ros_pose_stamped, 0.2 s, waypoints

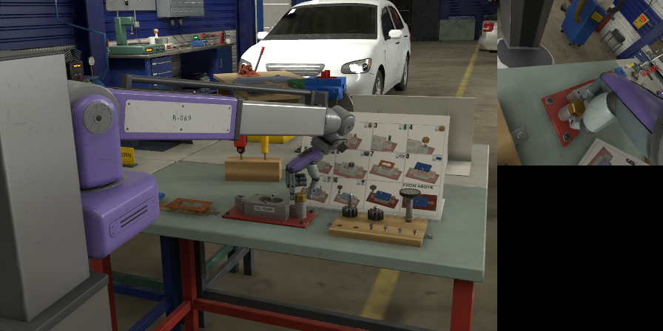R 638 -266 73, 0 0 -100, -46 89 0, 13, tips 15 25 122, 15 71 123, 7 36 87, -9 32 79, -18 32 70. Base. Camera -775 -639 563, 90 34 -27, 34 -94 -3
pose: {position: {x: 0.6376, y: -0.2664, z: 0.0729}, orientation: {x: 0.238, y: -0.971, z: -0.001, w: 0.001}}
gripper: {position: 0.0131}
thumb: {thumb_x: 0.0153, thumb_y: 0.0252, thumb_z: 0.1223}
index: {index_x: 0.0153, index_y: 0.0706, index_z: 0.1232}
middle: {middle_x: 0.0065, middle_y: 0.0359, middle_z: 0.0867}
ring: {ring_x: -0.0086, ring_y: 0.0316, ring_z: 0.0786}
little: {little_x: -0.0179, little_y: 0.0321, little_z: 0.0700}
base: {forward: 0.0000, left: 0.0000, turn_left: 0.000}

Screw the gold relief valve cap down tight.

pose: {position: {x: 0.6380, y: -0.2670, z: 0.0725}, orientation: {x: 0.066, y: -0.998, z: -0.001, w: 0.001}}
gripper: {position: 0.0000}
thumb: {thumb_x: 0.0153, thumb_y: 0.0322, thumb_z: 0.1214}
index: {index_x: 0.0152, index_y: 0.0647, index_z: 0.1227}
middle: {middle_x: 0.0065, middle_y: 0.0360, middle_z: 0.0868}
ring: {ring_x: -0.0087, ring_y: 0.0315, ring_z: 0.0781}
little: {little_x: -0.0176, little_y: 0.0327, little_z: 0.0710}
base: {forward: -0.0006, left: 0.0000, turn_left: 0.000}
